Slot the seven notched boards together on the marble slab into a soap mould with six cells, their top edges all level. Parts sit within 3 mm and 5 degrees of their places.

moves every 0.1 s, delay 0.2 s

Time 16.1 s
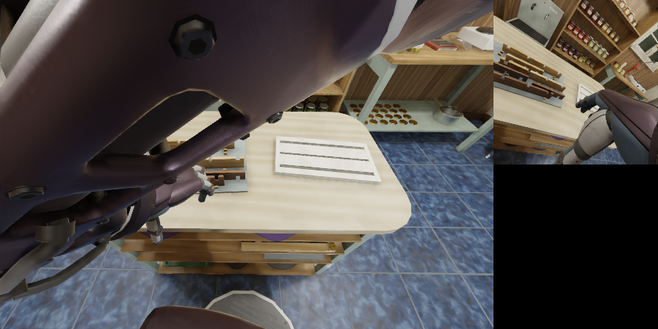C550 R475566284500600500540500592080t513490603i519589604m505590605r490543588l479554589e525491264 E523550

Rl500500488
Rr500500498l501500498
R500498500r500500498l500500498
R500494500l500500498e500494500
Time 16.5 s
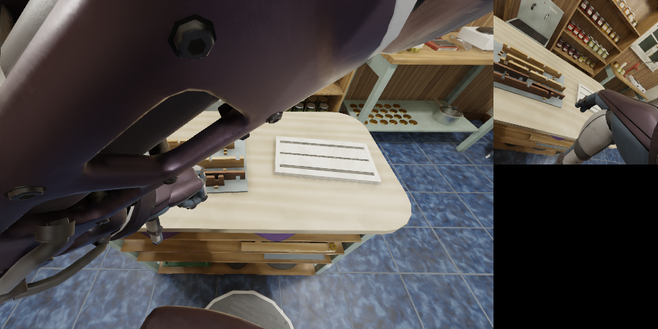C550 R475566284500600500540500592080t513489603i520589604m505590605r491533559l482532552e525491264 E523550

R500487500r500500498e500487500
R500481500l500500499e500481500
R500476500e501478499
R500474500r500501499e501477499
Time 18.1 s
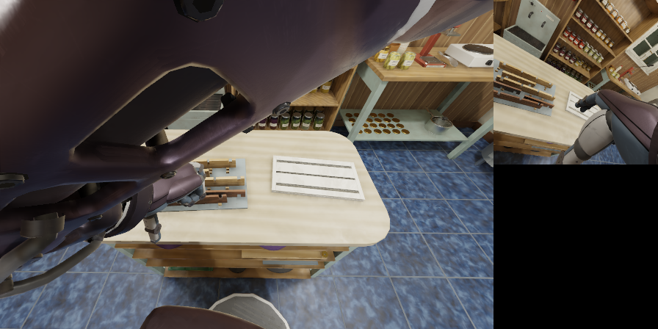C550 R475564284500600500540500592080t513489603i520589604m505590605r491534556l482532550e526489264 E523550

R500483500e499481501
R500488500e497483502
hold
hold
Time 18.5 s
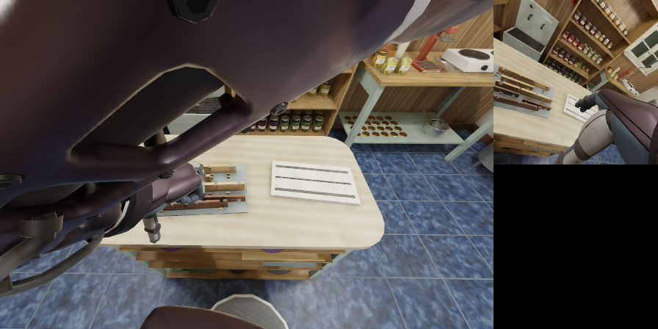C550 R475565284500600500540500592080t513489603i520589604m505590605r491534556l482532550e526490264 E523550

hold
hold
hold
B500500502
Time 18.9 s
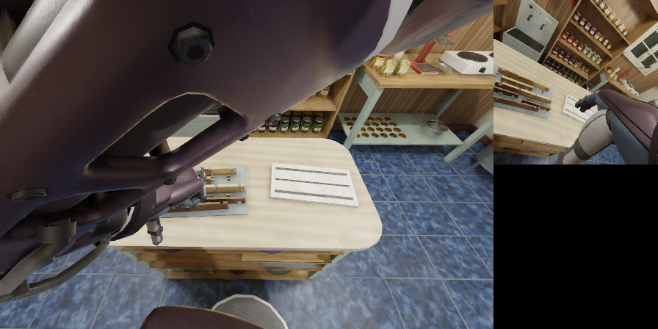C550 R475566284500600500540500592080t513489603i520589604m505590605r491534556l482532550e525491264 E523550

B501501508
B502502517
B502502527
B503503537
B504504546
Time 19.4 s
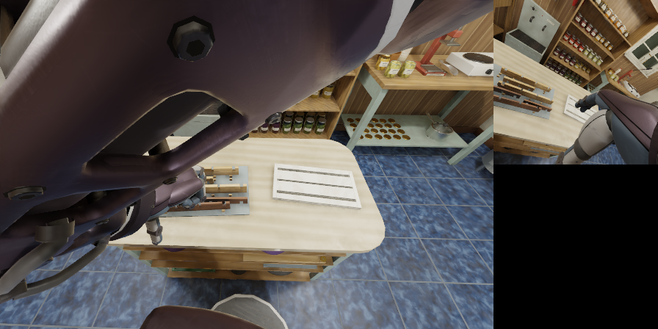C550 R474566284500600500540500592080t513489603i520589604m505590605r491534556l482532550e525491265 E523550

B505505553
B505506560
B506506566
B506506572
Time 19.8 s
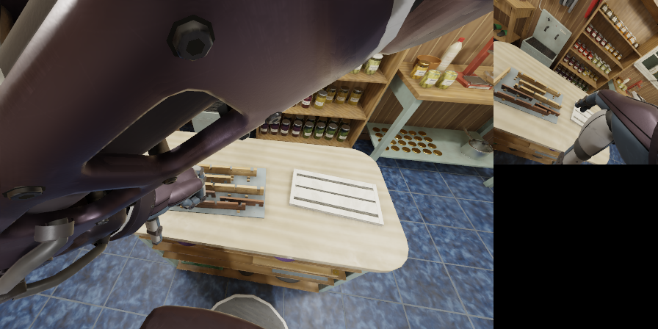C550 R474566284500600500540500592080t513489603i520589604m505590605r491534556l482532550e524491265 E523550

B506507576
B506508579
B507508581
B507507580
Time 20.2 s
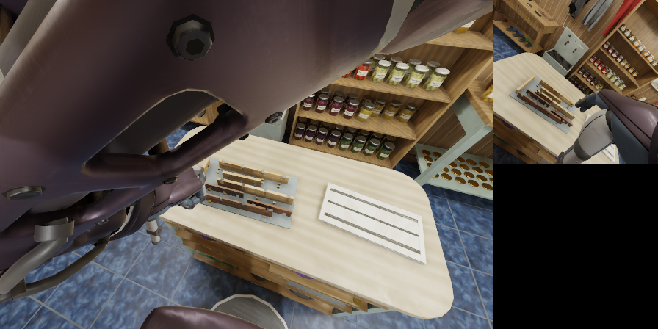C550 R474566284500600500540500592080t513489603i520589604m505590605r491534556l482532550e523491266 E523550

B507507579
B507507579
B506507575
B506507571
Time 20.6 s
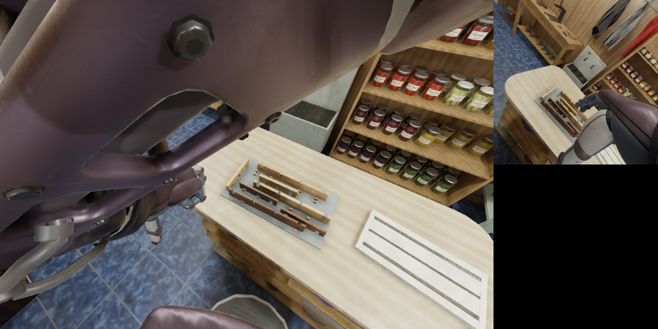C550 R474566284500600500540500592080t513489603i520589604m505590605r491534556l482532550e524491265 E523550

B506506566
B505505559
B504505551
B504504543
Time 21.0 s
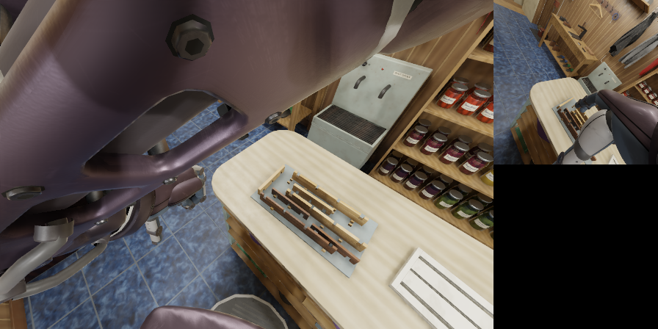C550 R475566284500600500540500592080t513489603i520589604m505590605r491534556l482532550e526491264 E523550

B503503535
B502502526
B501501516
hold
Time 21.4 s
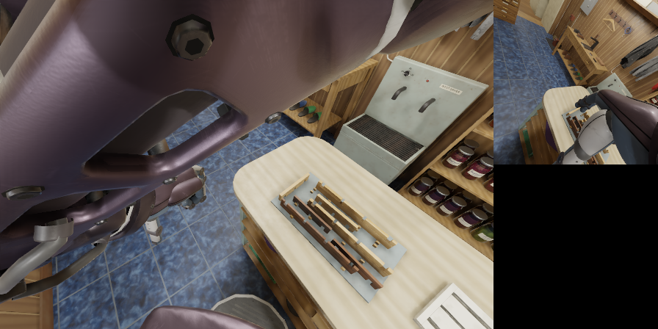C550 R474566284500600500540500592080t513489603i520589604m505590605r491534556l482532550e525491264 E523550

hold
hold
hold
hold
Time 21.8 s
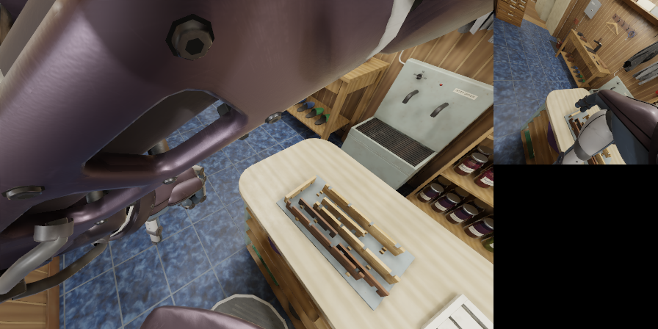C550 R474566284500600500540500592080t513489603i520589604m505590605r491534556l482532550e525491264 E523550

hold
R500500500499501501500
R499502500498505505500
R499503500495510510500e508501503
R498504499492515515500
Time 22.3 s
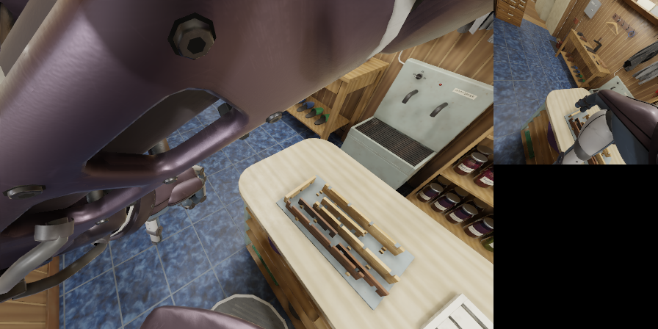C550 R474566284499600499541501591080t513489603i520589604m505590605r491534556l482532550e526491265 E523550

R497504499489521520500e517502507
R495504501486528525500e520503508
R493502502483535529500e525505510
R491499505479541531500e529509511
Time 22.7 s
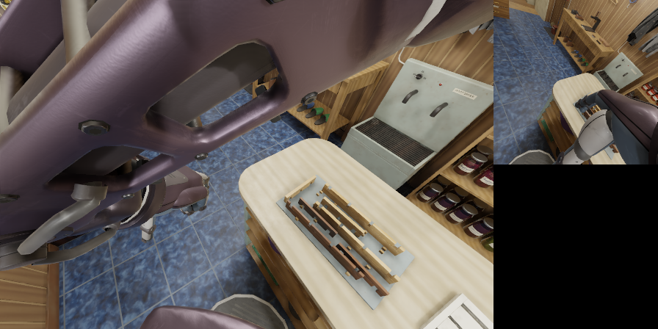C550 R472568283473596490559524577080t513489603i520589604m505590605r491534556l482532550e533492267 E523550

R491496509475548533500e533511512
R492492515471555534500e536514512
R494489523466561535500e538517512
R498487532460566535500e541521511
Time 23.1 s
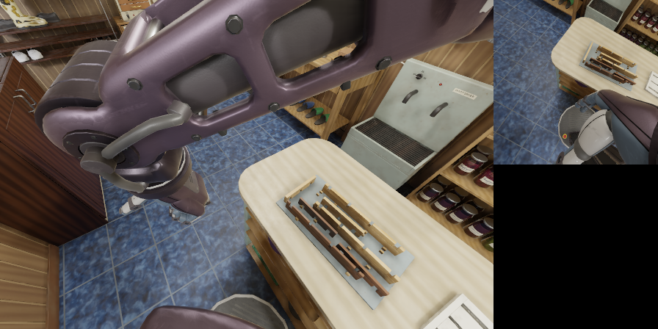C550 R467566286428569496568571518080t513489603i520589604m505590605r491534556l482532550e546497272 E523550

R505487542455570535500
R514490552450573535500
R526495560445574536500
R539503565441574538500
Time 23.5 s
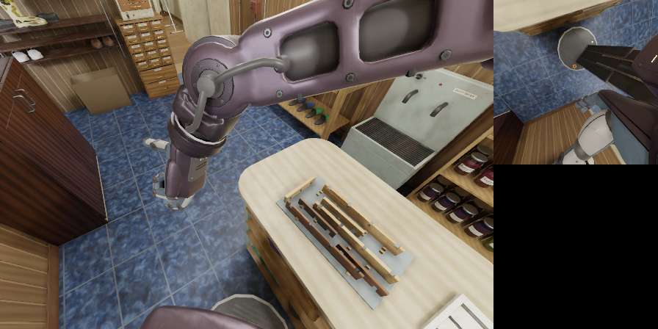C550 R466560299417541538511578439080t513489603i520589604m505590605r491534556l482532550e558503275 E523550

R552513567439573539500
R564525565440572540500
R575538560442572541500
R586548553447571542500e537539490
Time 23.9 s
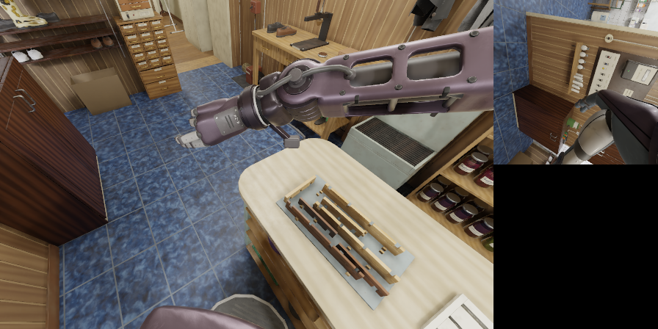C550 R487563330461561569409486461080t513489603i520589604m505590605r491534556l482532550e579520276 E523550

R598552548459571539500
R608556539469570531500
R613564522474567523500
R608565502477561515500
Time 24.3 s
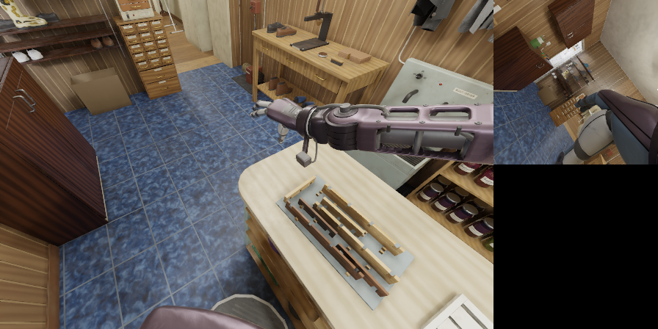C550 R526585352478586546453449572080t513489603i520589604m505590605r491534556l482532550e593537271 E523550

R599562484479555508500
R586556471480547503500
R573551463481541501500
R559543460483534500500
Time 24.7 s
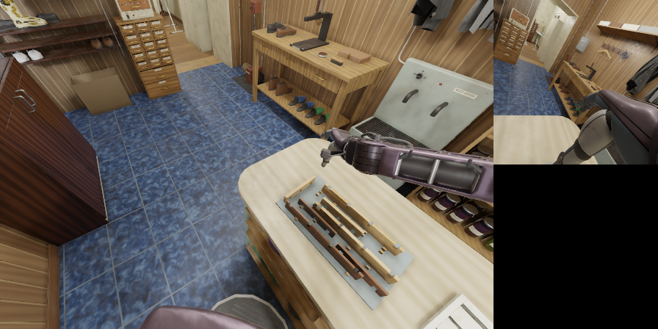C550 R570612350492596528536476590080t513489603i520589604m505590605r491534556l482532550e601549264 E523550

R545534462485527499500e508519487
R533525467487521499500
R520516476491514499500
R510508486495508499500
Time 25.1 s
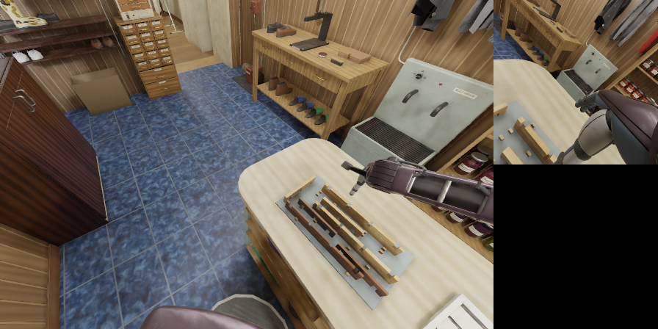C550 R594630333499600507574496568080t513489603i520589604m505590605r491534556l482532550e605557259 E523550

R503503494
hold
hold
hold
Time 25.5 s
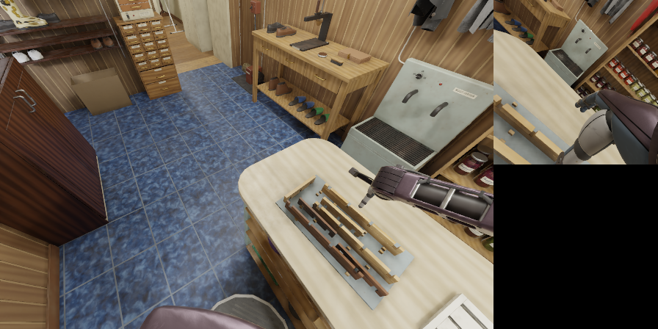C550 R599634327500600500580500559080t513489603i520589604m505590605r491534556l482532550e605558258 E523550

hold
R498498500
R497498500
R497498500
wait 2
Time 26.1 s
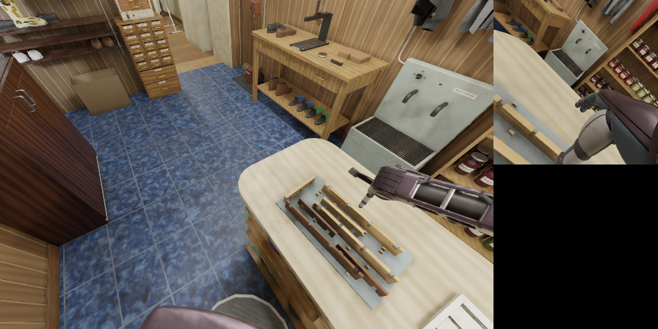C550 R598633327500600500580500560080t513489603i520589604m505590605r491534556l482532550e605558258 E523550

hold
E493500
E473502
E442504
E409507
E381508
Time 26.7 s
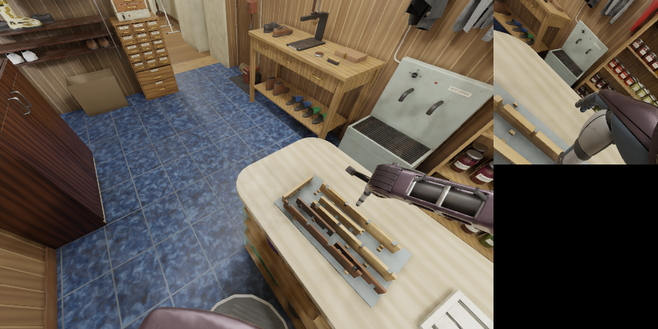C550 R592633333500600500576500565080t513489603i520589604m505590605r491534556l482532550e603558264 E520550

E361510
E353510
E357510
E372509
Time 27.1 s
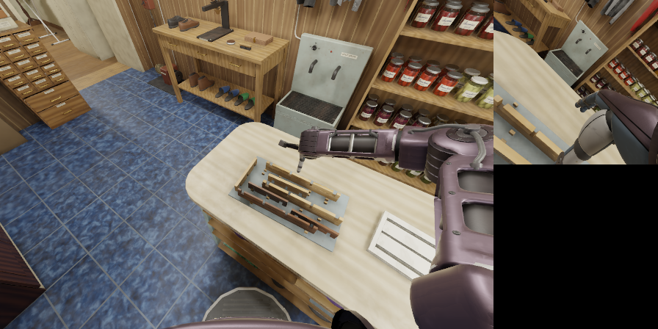C552 R530632365500600500535500594080t513489603i520589604m505590605r491534556l482532550e573557311 E491552

E398507
E433505
hold
hold
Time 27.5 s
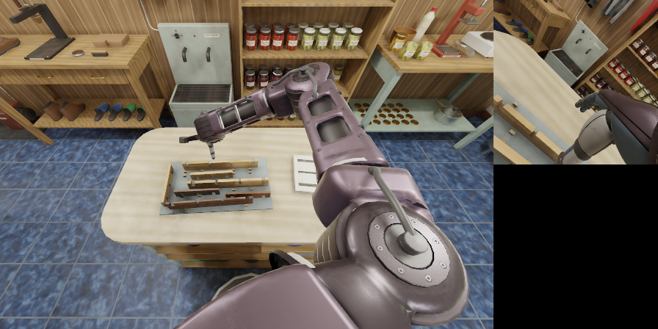C554 R458632363500600500483500599080t513489603i520589604m505590605r491534556l482532550e523556337 E460554

hold
hold
hold
hold
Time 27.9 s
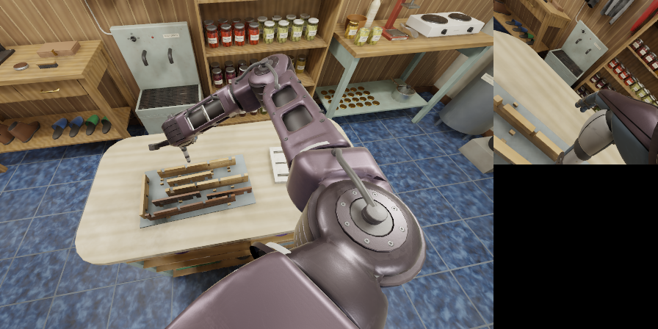C555 R447631359500600500475500597080t513489603i520589604m505590605r491534556l482532550e514556339 E456555

R500501498t500501500i500499500m500499500
R502509499t500512501i500485501m500488500
R504518499500501500500
R505528500t500514501i500487500m500488500
R506533500500502500500t500512500i500489500m500488500
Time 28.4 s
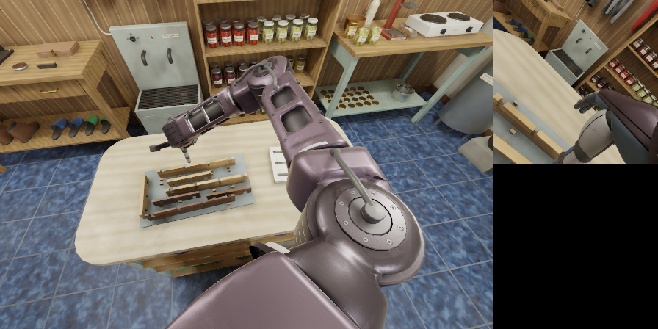C555 R448635359500600500476500597068t513498604i520577605m505581605r491534556l482532550e514559338 E456555

R505529499t500513500i500488500m500488500
R503520499t500513500i500488500m500488500
R502511499t500512500i500490500m500488500
R502505498t500509500i500495500m500495500
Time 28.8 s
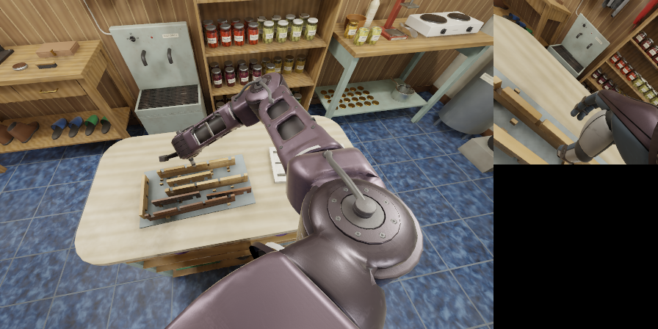C555 R450647359500600500477500597039t513513605i520563605m505567605r491534556l482532550e513566337 E456555

R501501499t500503500i500497500m500495500
Rt500499500m500499500
Rt501507498i500495499m500494498r500500499l500501499
Rt500501500i500499500m500499500l500501500
Rt500509498i500496499m500496499r500500499l500500499
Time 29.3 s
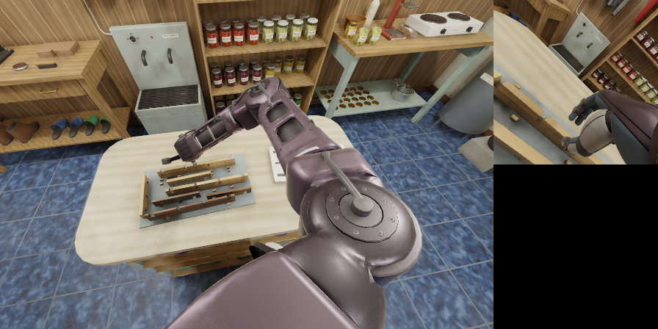C555 R450648359500600500477500597026t513520605i520557605m505559605r491534556l482532550e513567337 E456555

Rt499498501i500502501m500500501r500500501l501500501
Ri500502500
Rt500496501
hold
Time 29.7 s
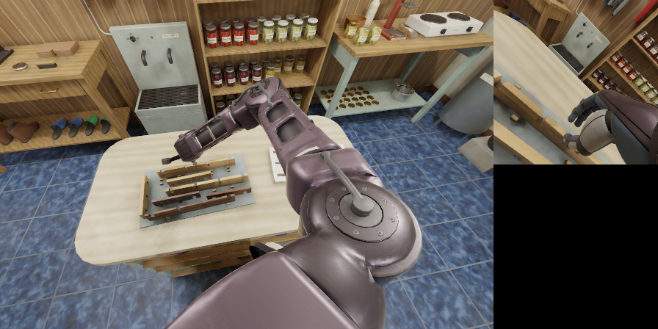C555 R450648359500600500477500597018t513525604i520555605m505556605r491534556l482533550e513567337 E456555

Rr500500499
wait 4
R500500499
hold
hold
hold
R500505499e496502499
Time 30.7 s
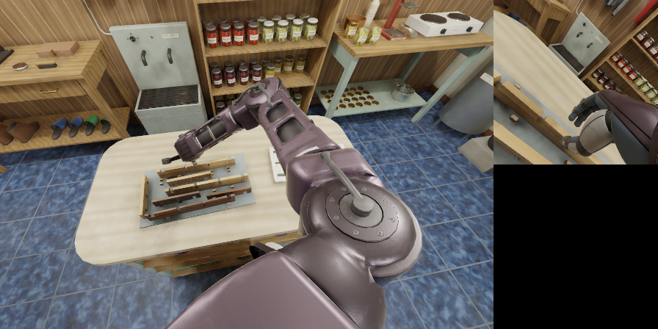C555 R450649360500600500477500597022t513522605i520557605m505557605r492534555l482533550e513567337 E456555

R500511500e494505498
R500514500
R500513500
R500510500500501500500
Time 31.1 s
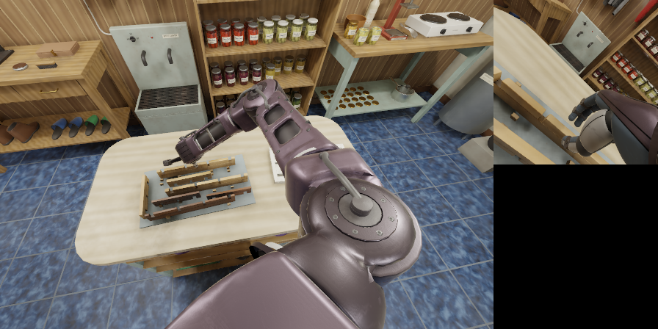C555 R450653360500600500477500597022t513522605i520557605m505557605r492534555l482533550e511569336 E456555

R500508499
R500505498
hold
R500499499
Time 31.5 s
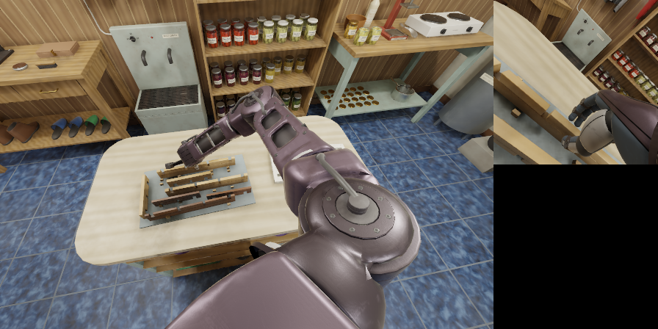C555 R450656360500600499478501598022t513522605i520557605m505557605r492534555l482533550e510571335 E456555

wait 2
Rt500505500i500496500m500495500
hold
Rt500505500i500496500m500494500
Rt500505500i500496500m500494500
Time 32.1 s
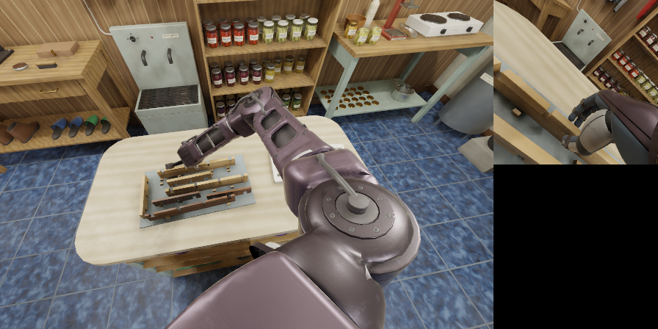C555 R450656360500600500478500598016t513525605i520554605m505553606r492534555l482533550e510571335 E456555

Rt500505500i500496500m500494500
Rt500503500i500496500m500499499
Rt500500499i500496500m500500499
Rt500500499i500495500
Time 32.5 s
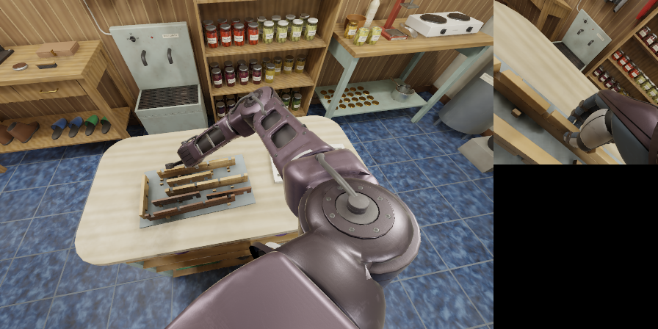C555 R450656360500600500478500598009t513527605i520550605m505549606r492534555l482533550e510571335 E456555

Rt500507498i499499499m500495498l500500499
Rt501515496i499496498m500493497r500500498l500500498
Rt502522493i498494497m499491496
Ri499492497m499491496r500500497l501500498
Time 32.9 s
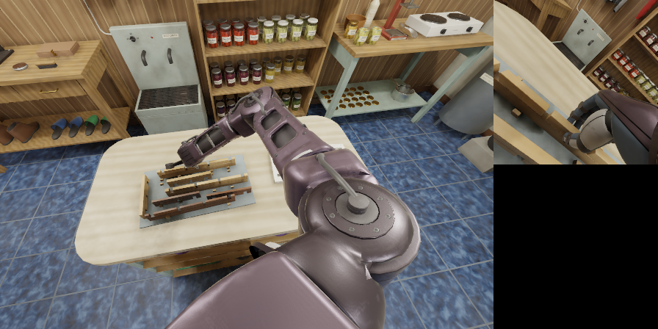C555 R450656360500600500478500598009t513527605i520549605m505549605r492534555l482533550e510571335 E456555

Rt502519493m499490496l501500498
Rr500500498
Rr500500498l500500498
Rr500500498l500500498
hold
Rr500500498l501499500
hold
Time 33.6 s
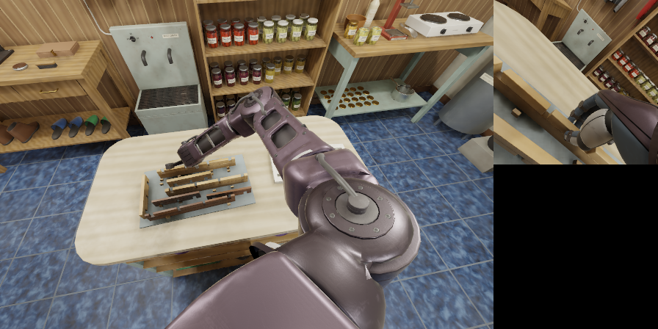C555 R450656360500600500478500598007t513529605i520549605m505549605r492533550l483533546e510571335 E456555

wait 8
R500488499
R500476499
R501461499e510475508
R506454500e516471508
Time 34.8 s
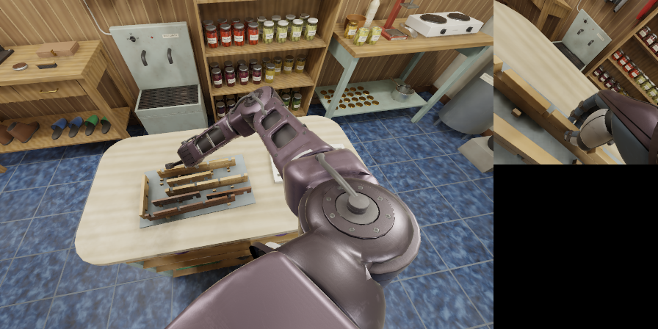C555 R451653360500600500478500598007t513529605i520549605m505549606r492533549l483532546e512569336 E456555

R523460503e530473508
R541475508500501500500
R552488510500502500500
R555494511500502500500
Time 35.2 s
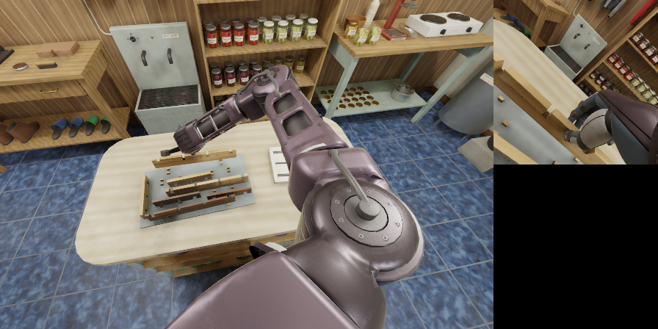C555 R457638361500600500478500598007t513529605i520549605m505549606r492533549l483532546e524558339 E456555

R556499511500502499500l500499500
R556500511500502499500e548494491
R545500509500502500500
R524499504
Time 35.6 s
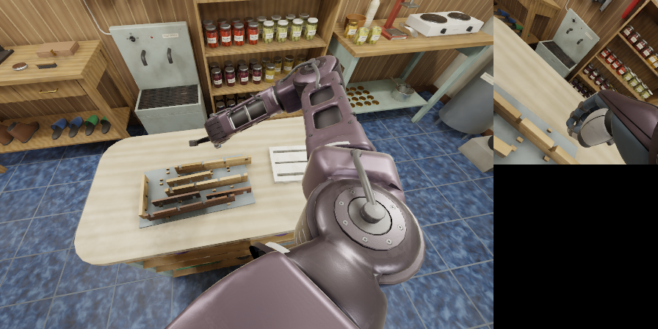C555 R479635366500600500481500598000t514539602i520545604m505543603r492533549l483532546e544556337 E456555

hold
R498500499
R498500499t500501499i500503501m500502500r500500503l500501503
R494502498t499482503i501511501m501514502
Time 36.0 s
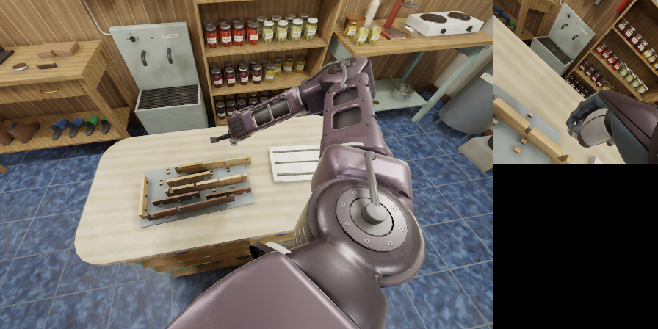C555 R488636368500600500482500598000t514539602i520545604m505543603r492533549l482531546e549556336 E456555

R485504495r500500503
R472508493i500508501r500500502
R463512491r500500502l500500501
R461517491l500500501
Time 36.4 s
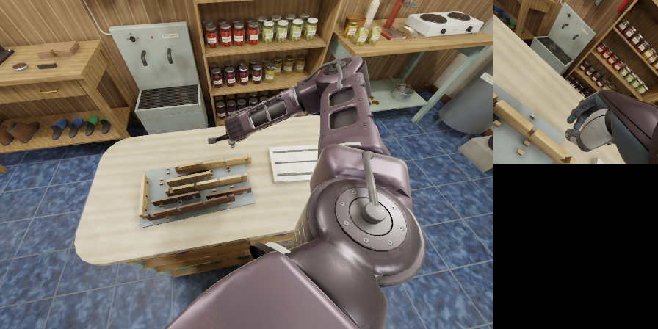C555 R484637367500600500483500598017t513525604i521555605m506555605r492533552l482532548e543557337 E456555

R464519492r500500502
R475517494l500501501e470510501
R485515495
R493510497r500501501
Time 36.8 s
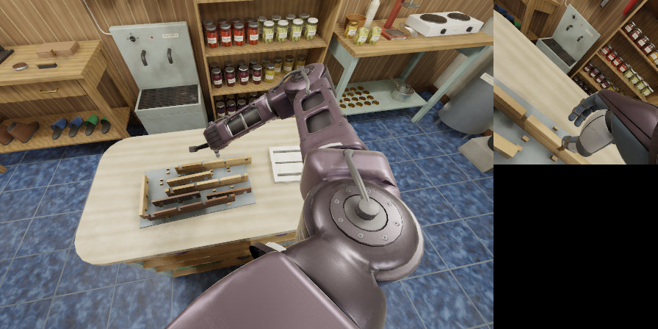C555 R470644364500600500483500598022t513522605i520557606m506557605r492533555l482532549e529562339 E456555

R498506498
hold
hold
hold
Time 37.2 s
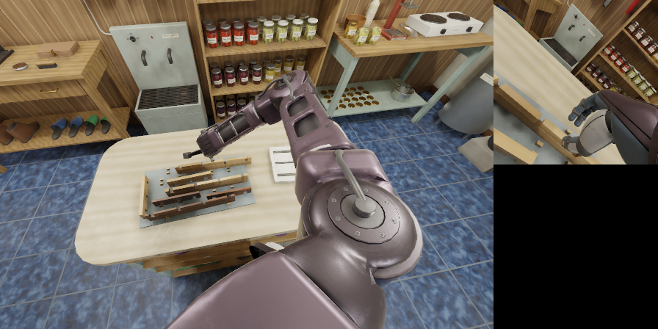C555 R467649364500600500483500598023t513521605i520557606m506557605r492534556l482533550e526564338 E456555

R500505498
R500511498
R500514498
R501513499
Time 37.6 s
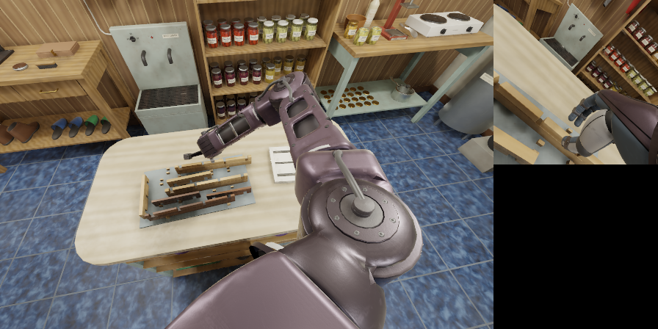C555 R467651363500600500483500598023t513521605i520557606m506557605r492534556l482533550e525566338 E456555

R500512498
R500509499501500500500
hold
R500501499
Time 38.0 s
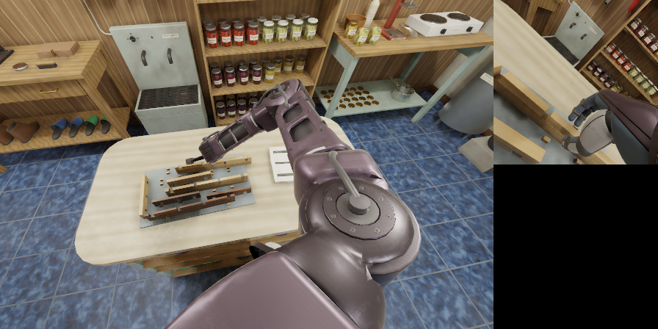C555 R467656363500600500482500598023t513521605i520557606m506557605r492534556l482533550e524569337 E456555

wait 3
Rt500505500i500494500m500495500
hold
Rt500505500i500494500
Rt500505500i500493500m500495500
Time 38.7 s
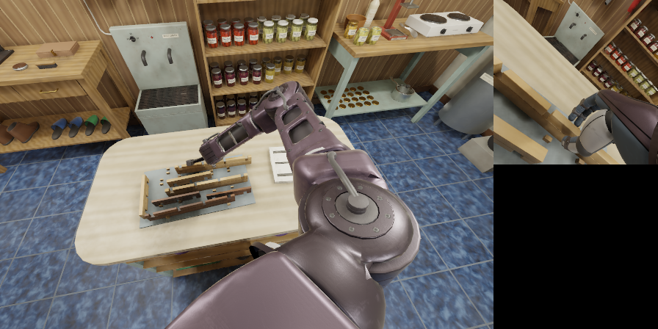C555 R467656363500600500482500598018t513523605i520554606m506554605r492534556l482533550e524570337 E456555

Rt500505500i500494500m500495500
Rt500505500i500496499m500495500
Rt500503499i499496499m499499500
Rt501510497i499494498m499497498r500500499l500500499
